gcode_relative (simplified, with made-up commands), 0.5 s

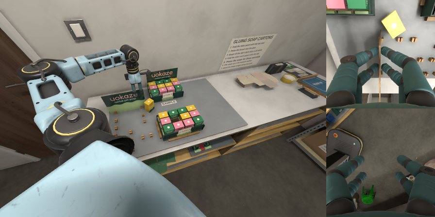R 403 -390 238, 0 0 -100, 45 -89 0, 58, tips 19 -37 131, 19 37 131, -19 38 131, -19 -37 131. L 375 515 171, 0 0 -100, -51 -86 0, 0, tips 19 7 131, 19 -10 131, -19 -10 131, -19 9 131. Base. Head 43 50. Camera 108 53 614, 47 44 -77, 68 -73 0

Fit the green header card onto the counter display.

T1 G91 G1 X0.0 Y0.0 Z0.0 A0.0 B0.0 C0.0 S58.1
T2 G91 G1 X0.6 Y-0.6 Z46.0 A0.0 B0.0 C0.0 S0.0
T2 M100 (thumb) 0.0 -15.6 -8.6
T2 M100 (index) 0.0 24.4 -15.6
T2 M100 (middle) 0.0 24.4 -15.6
T2 M100 (ring) 0.0 -24.5 -15.2
